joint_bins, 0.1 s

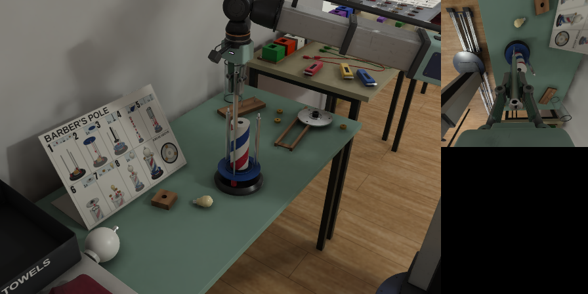R joints 67 102 145 145 0 -101 -66, 343 -676 368, 0 -1 -100, -1 -100 1, 13. Torso joints 695. Base. Camera 1225 -81 893, -67 -49 -56, -59 80 0

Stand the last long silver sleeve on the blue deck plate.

128 125 127 127 128 131 128 19 128 128 128 128
